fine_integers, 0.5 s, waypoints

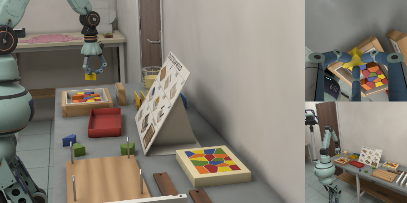R 370 121 115, -1 0 -100, 37 -93 0, 23, tips 0 -19 132, 16 10 133, -17 11 133. Base. Camera 133 -2147 586, 21 94 -26, 97 -23 -3
37009,12106,11515,30857,5894,-187,2252,0,-1898,13233,1571,958,13264,-1749,1051,13326,0,0,0

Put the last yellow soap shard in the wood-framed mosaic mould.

36897,11918,11624,30879,5904,-150,761,0,-1560,13044,1159,699,12933,-1039,638,12910,-4008,-6861,-18
